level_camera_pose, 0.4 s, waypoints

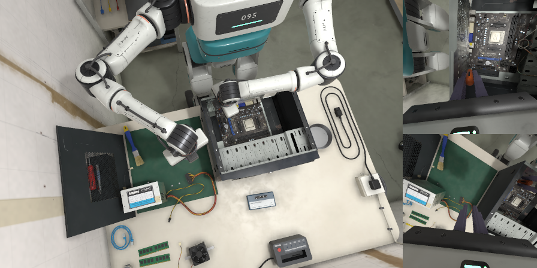R -51 819 115, 0 100 0, 83 0 56, 16. L 74 953 337, -4 99 16, 45 16 -88, 20. Base. Camera 1802, -1 97 22, 100 1 0
R487705279500600500583500556016 L518738334496599516545516412020 B500500500

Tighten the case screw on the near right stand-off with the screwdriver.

L518737334496599515559514421000
